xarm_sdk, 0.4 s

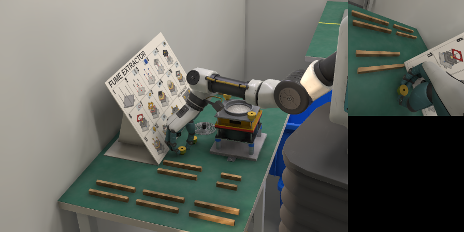R 581 -112 23, 0 0 -100, 50 87 1, 20, tips 15 28 125, 24 64 125, 6 63 126, -10 41 66, -21 39 59. Base. Camera -214 909 893, 54 -67 -50, -80 -60 -6
arm.set_servo_cartesian([581.2, -112.0, 23.5, 179.7, 0.1, 150.3])
arm.set_gripper_position(179)
arm.move_thumb(15.4, 28.5, 124.8)
arm.move_index(23.9, 64.1, 125.4)
arm.move_middle(6.3, 63.3, 126.0)
arm.move_ring(-10.1, 40.7, 65.5)
arm.move_little(-21.0, 39.2, 59.1)
base.move(0.0, 0.0, 0.0)

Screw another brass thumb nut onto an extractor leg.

arm.set_servo_cartesian([581.4, -111.9, 23.7, 179.7, 0.1, 150.3])
arm.set_gripper_position(32)
arm.move_thumb(16.3, 39.2, 122.1)
arm.move_index(23.2, 59.3, 124.8)
arm.move_middle(6.4, 57.2, 124.4)
arm.move_ring(-10.1, 40.7, 65.1)
arm.move_little(-21.4, 39.3, 58.6)
base.move(-0.1, 0.0, 0.0)
